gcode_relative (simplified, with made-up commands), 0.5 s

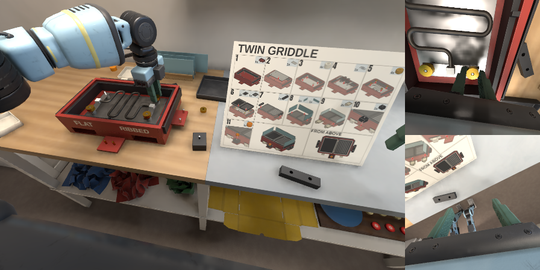R 426 -346 195, 1 0 -100, -25 -97 0, 80. L 640 259 78, 1 0 -100, 99 -13 1, 24. Base. Head 10 50. Camera 197 13 433, 63 11 -77, 17 -98 0

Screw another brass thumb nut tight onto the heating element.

T2 G91 G1 X-0.1 Y-0.1 Z1.0 A0.3 B0.1 C-20.1 S0.3
